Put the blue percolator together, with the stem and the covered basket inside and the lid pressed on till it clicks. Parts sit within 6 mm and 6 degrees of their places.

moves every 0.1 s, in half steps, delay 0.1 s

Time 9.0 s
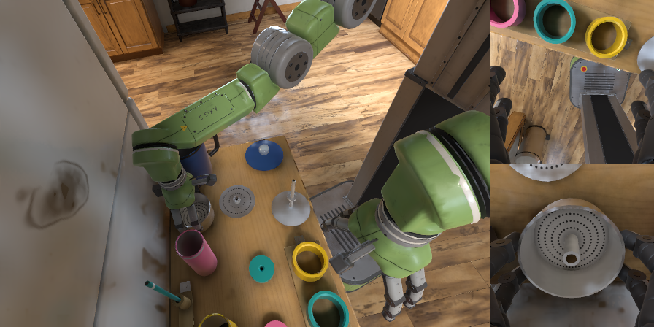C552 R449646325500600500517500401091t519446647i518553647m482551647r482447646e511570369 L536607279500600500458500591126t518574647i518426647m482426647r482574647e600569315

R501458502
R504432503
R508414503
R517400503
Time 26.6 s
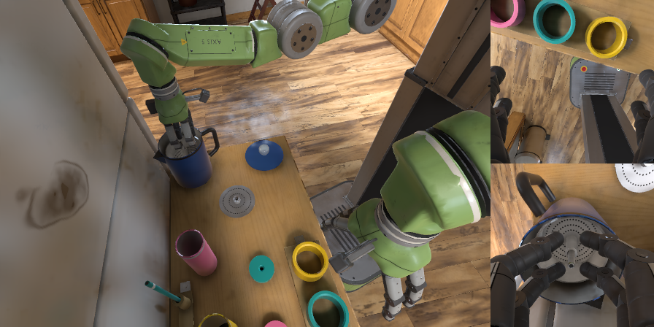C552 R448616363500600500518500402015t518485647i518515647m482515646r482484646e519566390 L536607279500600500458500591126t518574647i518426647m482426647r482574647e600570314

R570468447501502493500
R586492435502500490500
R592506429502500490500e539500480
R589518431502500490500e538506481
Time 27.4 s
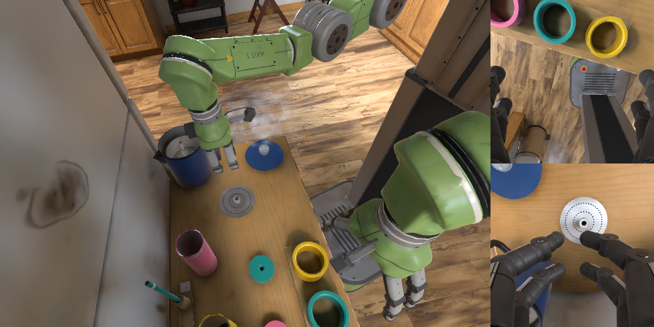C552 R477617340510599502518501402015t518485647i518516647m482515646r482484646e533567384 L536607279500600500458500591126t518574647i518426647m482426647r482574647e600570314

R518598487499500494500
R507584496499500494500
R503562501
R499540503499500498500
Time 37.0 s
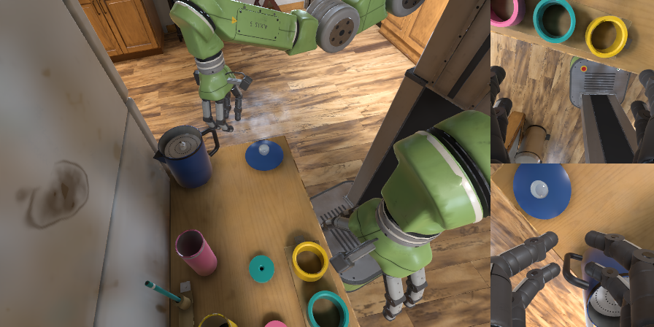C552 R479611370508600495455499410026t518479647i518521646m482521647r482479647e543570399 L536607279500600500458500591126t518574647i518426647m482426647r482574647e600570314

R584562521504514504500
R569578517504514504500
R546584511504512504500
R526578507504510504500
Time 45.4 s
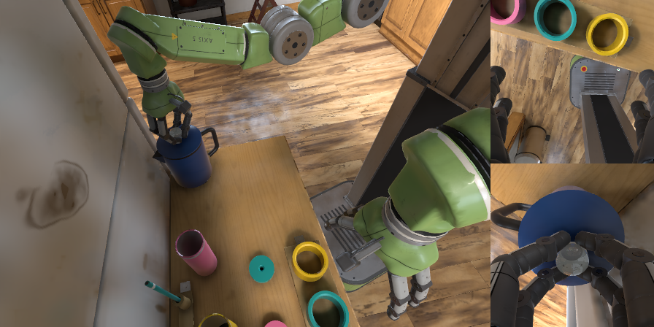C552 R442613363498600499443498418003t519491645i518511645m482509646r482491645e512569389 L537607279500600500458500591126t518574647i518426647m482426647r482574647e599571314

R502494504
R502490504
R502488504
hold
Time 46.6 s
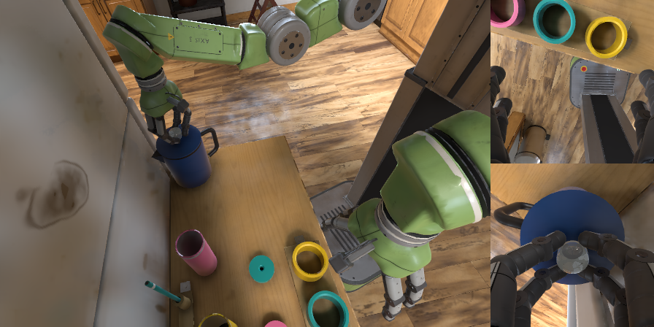C552 R442612363499600499443499418021t519481647i518518646m482516647r482483646e513569389 L536607279500600500458500591126t518574647i518426647m482426647r482574647e600571314

R503498501t500483499i500518499m500520499r500481499
R501484502t500494499i500507499m500508499r500492499
R503466501t500499500i500502500
R504448500
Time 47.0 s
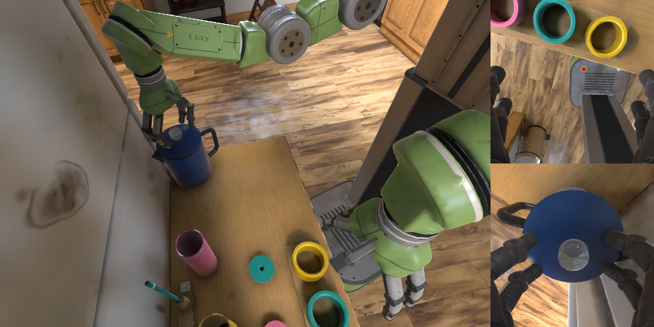C552 R442610364500600499443499418066t519459646i518541646m482541647r482459646e513568389 L536607279500600500458500591126t518574647i518426647m482426647r482574647e600571314

R509438496
R526440485
R546454471
R565472456502500499500
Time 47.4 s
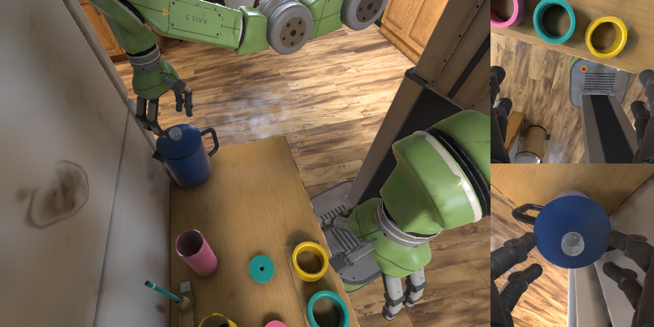C552 R445599361499600499443499418066t518459646i518541646m482541647r482459646e513562388 L536607279500600500458500591126t518574647i518426647m482426647r482574647e600571314

R577486448
R577496448
R571498454
R555498463
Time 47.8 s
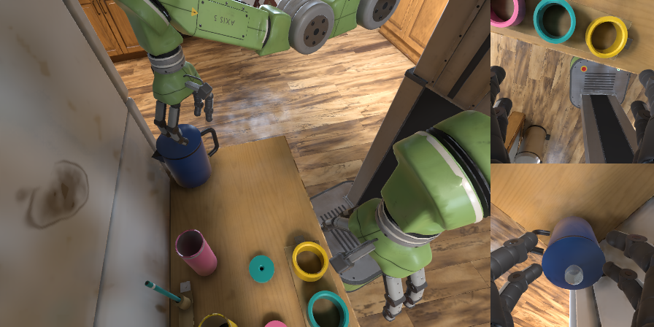C552 R460596351499600500443500418066t518459646i518541646m482541647r482459646e523561386 L536607279500600500458500591126t518574647i518426647m482426647r482574647e600571314

R542498472
R522498487
hold
hold
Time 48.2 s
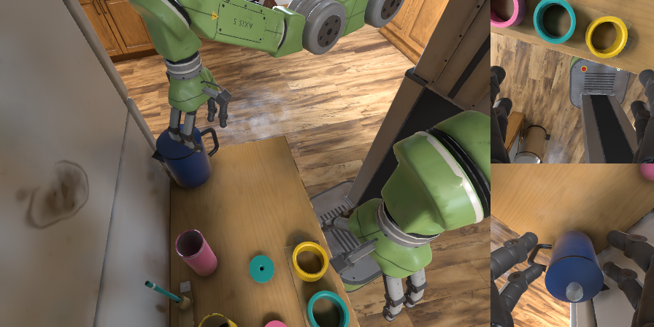C552 R467596346499600500443500418066t518459646i518541646m482541647r482459646e528561385 L536607279500600500458500591126t518574647i518426647m482426647r482574647e599571314

hold
hold
hold
hold
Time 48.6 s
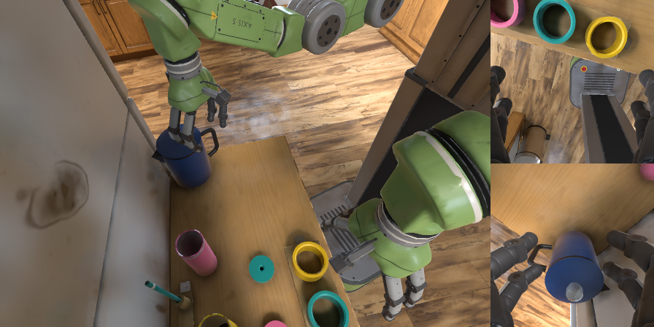C552 R467596346500600500443500418066t518459646i518541646m482541647r482459646e528561385 L536607279500600500458500591126t518574647i518426647m482426647r482574647e600571314

R503500501
hold
hold
hold
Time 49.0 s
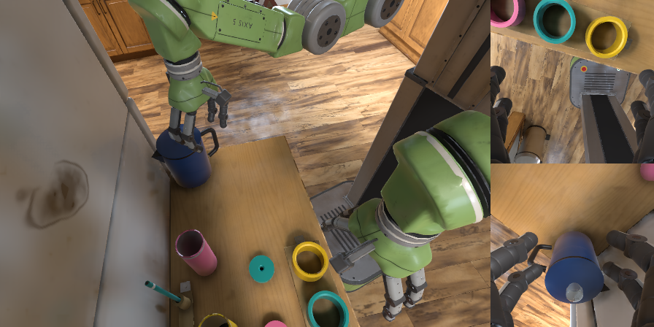C552 R467596346500600500443500418066t518459646i518541646m482541647r482459646e528561385 L536607279500600500458500591126t518574647i518426647m482426647r482574647e600571314

hold
hold
hold
hold
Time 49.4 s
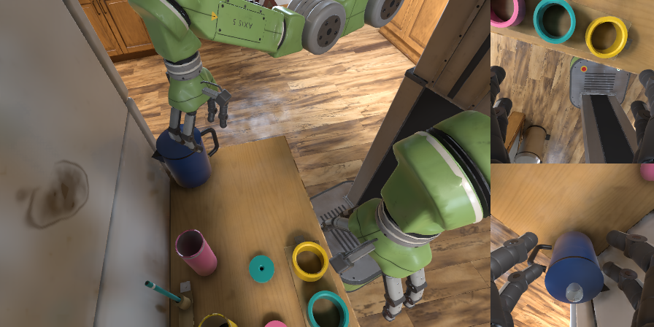C552 R467596346500600500443500418066t518459646i518541646m482541647r482459646e528561385 L536607279500600500458500591126t518574647i518426647m482426647r482574647e600571314

done
